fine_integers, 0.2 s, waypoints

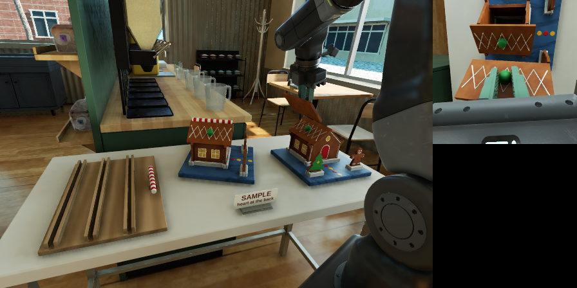R 474 -328 245, 6 -31 -95, -96 23 -14, 21. Base. Camera 44 390 429, 71 -57 -41, -61 -79 4
47356,-32798,24476,18221,-23454,4276,2053,0,0,0

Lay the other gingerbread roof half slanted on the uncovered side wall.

46357,-38640,24278,17896,-22919,4802,1553,-8,-12,0
